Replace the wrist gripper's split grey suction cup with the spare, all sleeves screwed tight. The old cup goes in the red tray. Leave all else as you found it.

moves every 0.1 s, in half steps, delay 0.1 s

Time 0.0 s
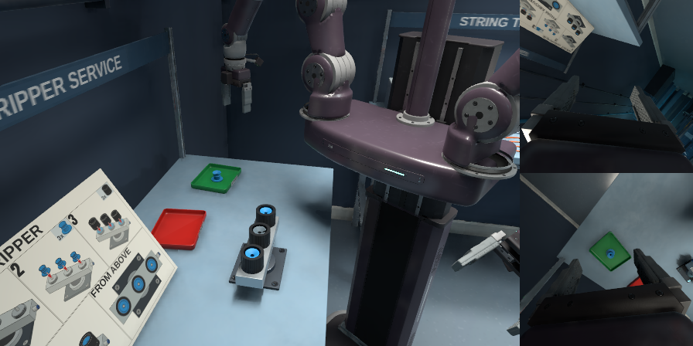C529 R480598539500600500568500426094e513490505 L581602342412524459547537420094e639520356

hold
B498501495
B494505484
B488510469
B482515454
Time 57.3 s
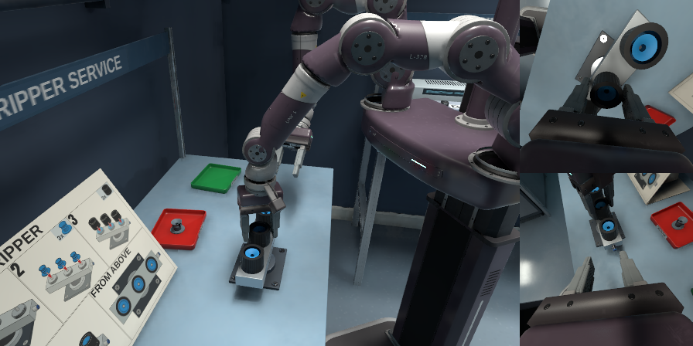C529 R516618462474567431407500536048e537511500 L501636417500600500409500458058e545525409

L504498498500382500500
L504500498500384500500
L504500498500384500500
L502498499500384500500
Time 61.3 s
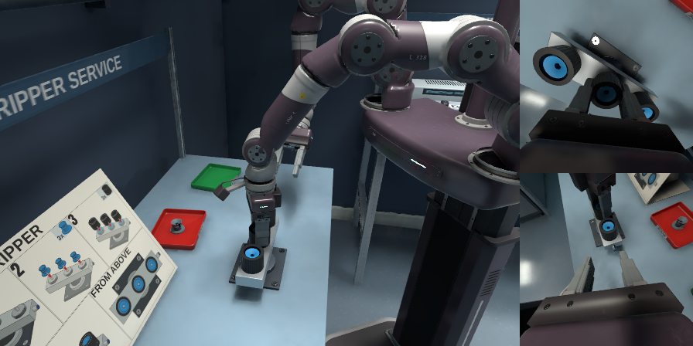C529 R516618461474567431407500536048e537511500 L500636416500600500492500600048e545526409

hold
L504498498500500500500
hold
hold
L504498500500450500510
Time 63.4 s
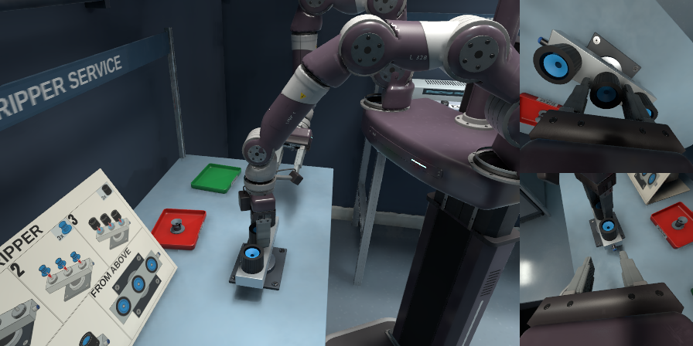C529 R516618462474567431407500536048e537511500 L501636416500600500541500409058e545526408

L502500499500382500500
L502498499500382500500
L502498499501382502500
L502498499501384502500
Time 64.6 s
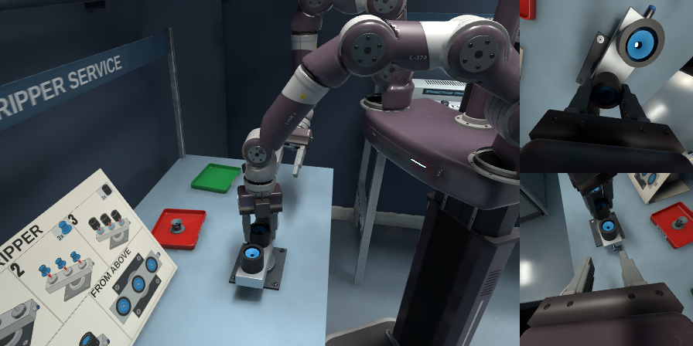C529 R516618462474567431407500536048e537511500 L501636416500600500600500491049e545526408

L502498499500618500500
L502498499500618500500
L502498499500616500500
L502498499500616500500
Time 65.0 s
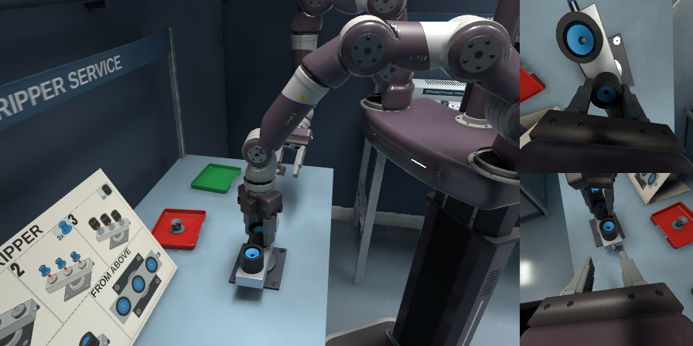C529 R516618461474567431407500536048e537511500 L501636416500600500555500416049e545526408

L502498499500616500500
L502498499500618500500
L502498499500616500500
L502498499500616500500
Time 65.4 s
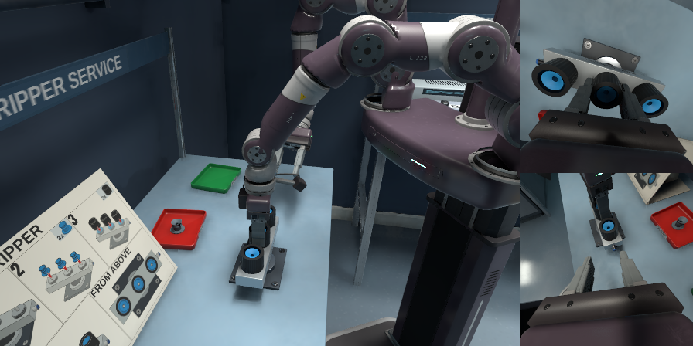C529 R516618461474567431407500536048e537511500 L501636416500600500469500405049e545526408

L502498499500616500500
L502498499500618500500
L502498499500616500500
L502498499500616500500
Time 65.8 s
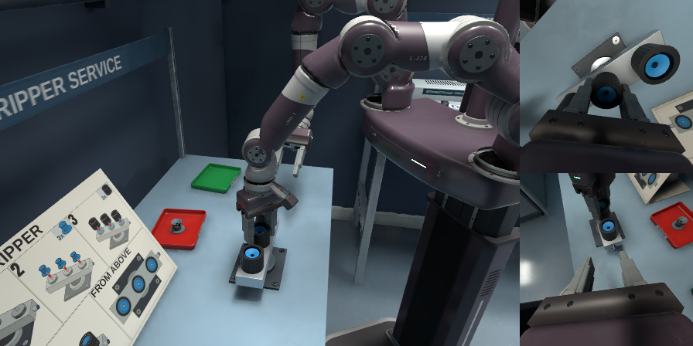C529 R516618461474567431407500536048e537511500 L501636416500600500406500465049e545526409

L502498499500616500500
L502498499500616500500
L502498499500616500500
L503498501500618500500
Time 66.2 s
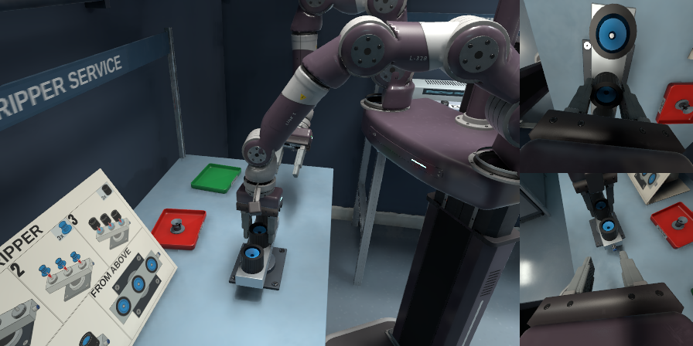C529 R516618461474567431407500536048e537511500 L500637416500600500413500550049e545526409

L503498501500618500500
L503498501500616500500
L502498499500608500500
L504498498500568500500
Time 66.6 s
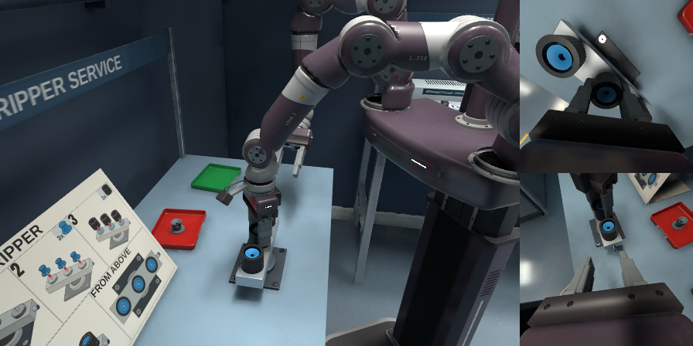C529 R516618461474567431407500536048e537511500 L500637416500600500484500599049e545526409

L504498498500522500500
hold
hold
L503498501500450500510
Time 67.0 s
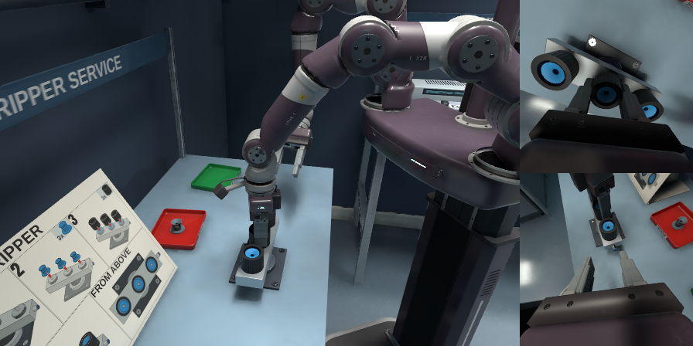C529 R516618462474567431407500536048e537511500 L500637416500600500493500600049e545526408

L503498501500400500509
L504498498500384500500
L504498498500384500500
L502498499500386500500
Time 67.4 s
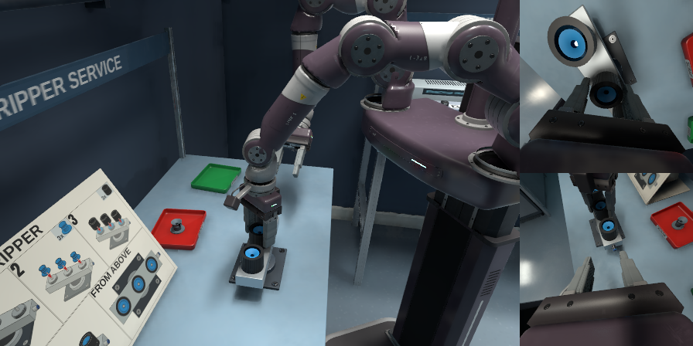C529 R516618462474567431407500536048e537511500 L501637417500600500423500563058e545526409

L502498499500384500500
L504498498500384500500
L504498498500382500500
L502498499500384500500
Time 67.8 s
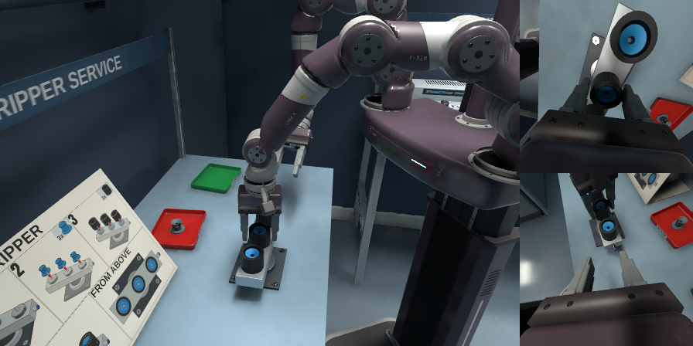C529 R516618462474567431407500536048e537511500 L501637416500600500402500479058e545526408

L502500499500384500500
L504500498500384500500
L504498498500384500500
L502498499500384500500
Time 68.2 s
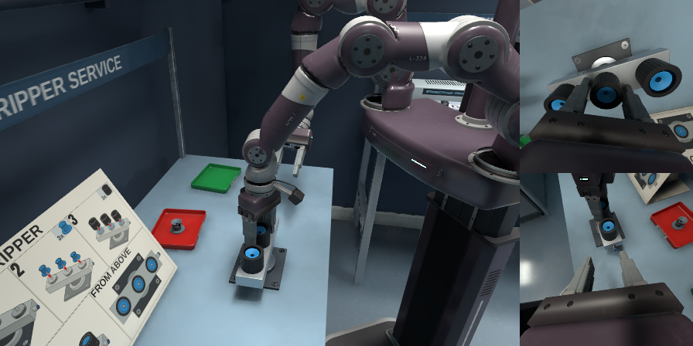C529 R516618462474567431407500536048e537511500 L501637416500600500445500416058e545526409

L502498499500382500500
L504498498500384500500
L504498498501384502500
L502498499501384502500
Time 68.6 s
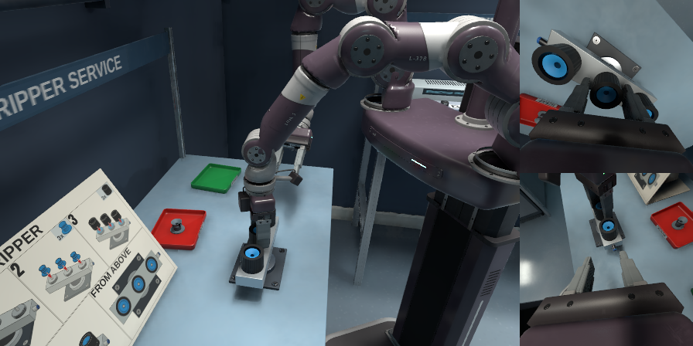C529 R516618462474567431407500536048e537511500 L501637416500600500542500409058e545526408

L502498499500384500500
L502498499500384500500
L503498501500384500500
L504498500501384502500
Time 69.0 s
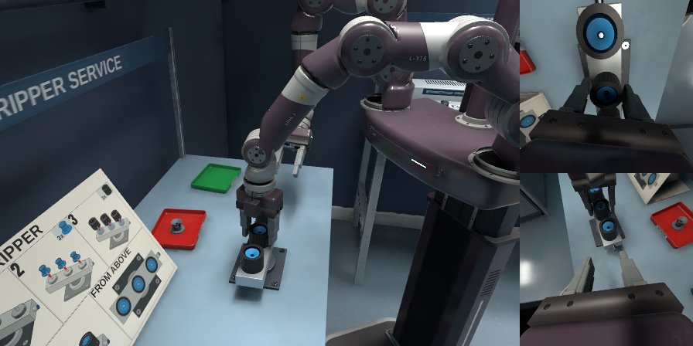C529 R516618462474567431407500536048e537511500 L500637417501600500597499475058e545526409

L504498498501386502500
L502498499500384500500
L502498499500382500500
L502498499500382500500
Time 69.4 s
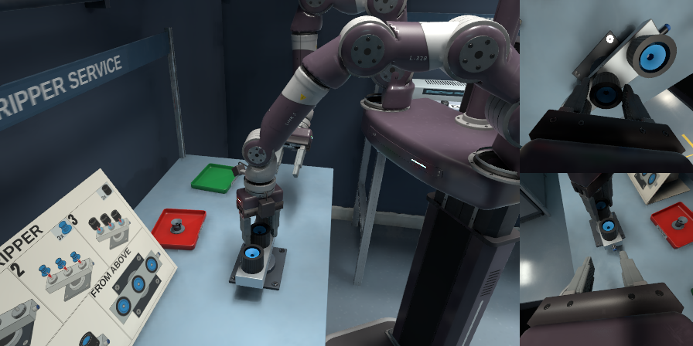C529 R516618462474567431407500536048e537511500 L501637417500600500580500560058e545526409

L502498499500392500500
L504498498501434502500
L504498498501478502500
hold
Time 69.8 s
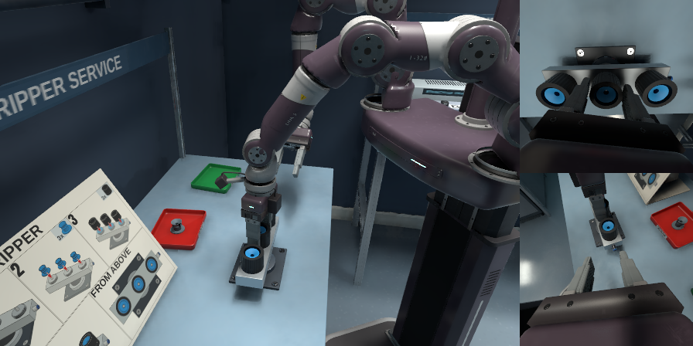C529 R516618462474567431407500536048e537511500 L501637416500600501539500592058e545526408

hold
L502498499500548500460
L502498499500594500460
L502500499500606500460
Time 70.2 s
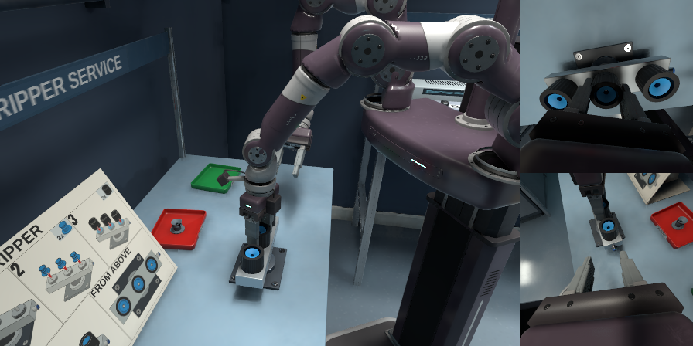C529 R516618462474567431407500536048e537511500 L501637416500600500569500573049e545526408

L502500499500608500490
L502500499500608500490
L502500499500608500490
L502500499500608500500
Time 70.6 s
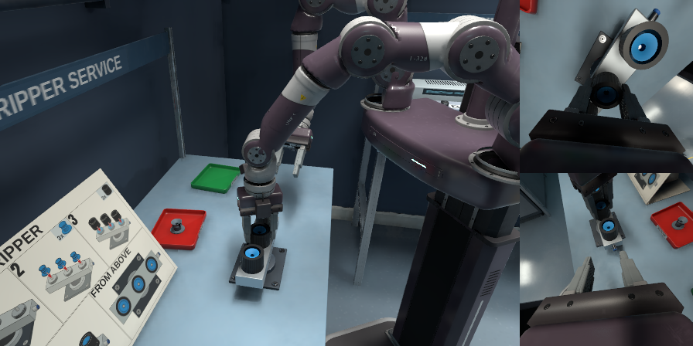C529 R516618461474567431407500536048e537511500 L501637416501600500600499499049e545526408

L502500499500608500500
L502500499500608500500
L502500499501610502500
L502500499500608500500
